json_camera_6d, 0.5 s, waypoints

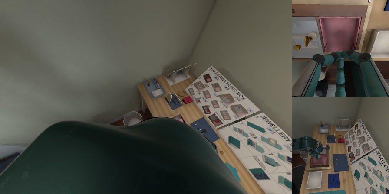R 271 301 671, -8 51 85, -8 85 -52, 1, tips 0 -4 151, 8 4 150, -11 6 151. Base. Camera 1607, 0 -48 -88
{"arm": {"position": [0.271, 0.301, 0.671], "rotation": [0.994, 0.111, 0.023, -0.083, 0.851, -0.519], "gripper": 0.001, "thumb": [0.000, -0.004, 0.151], "index": [0.008, 0.004, 0.150], "middle": [-0.011, 0.006, 0.151]}, "base": [0.000, 0.000, 0.000]}

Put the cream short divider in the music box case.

{"arm": {"position": [0.273, 0.302, 0.675], "rotation": [0.984, 0.177, -0.029, -0.171, 0.875, -0.452], "gripper": 0.000, "thumb": [0.000, 0.007, 0.145], "index": [-0.003, -0.002, 0.142], "middle": [0.003, -0.001, 0.143]}, "base": [0.000, 0.000, 0.000]}
